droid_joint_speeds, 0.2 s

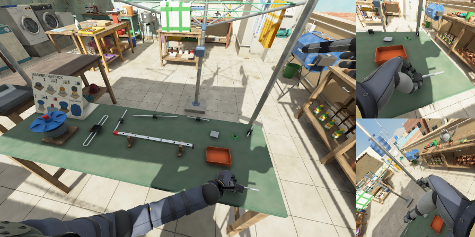R joints 127 63 -78 139 -116 97 -19, 460 -211 633, 81 49 -33, 48 -87 -11, 96, tips 15 -12 123, 21 106 124, 4 106 125, -13 107 122, -28 104 102. L joints 16 0 -61 84 -10 -43 86, 438 -196 42, 1 -66 -75, -100 -2 0, 8, tips 15 -30 124, 16 -64 125, 6 -44 70, -10 -40 61, -21 -39 55. Torso joints 823. Base. Camera 131 15 720, 71 14 -69, 20 -98 0

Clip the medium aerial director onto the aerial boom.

[-0.01, 0.01, 0.00, 0.00, -0.01, -0.01, -0.01, 0.00, 0.000, 0.000, 0.000, 0.000, 0.000, 0.000, 0.000, 0.000, 0.000, 0.000, 0.000, 0.000, 0.000, 0.000, 0.000, 0.10, 0.08, 0.10, 0.47, 0.04, -0.54, 0.09, 1.00, -0.005, 0.015, 0.010, -0.005, -0.016, 0.006, 0.000, -0.001, -0.013, 0.001, 0.001, -0.013, -0.003, 0.000, -0.007, 0.001, 0.000, 0.000, 0.00]
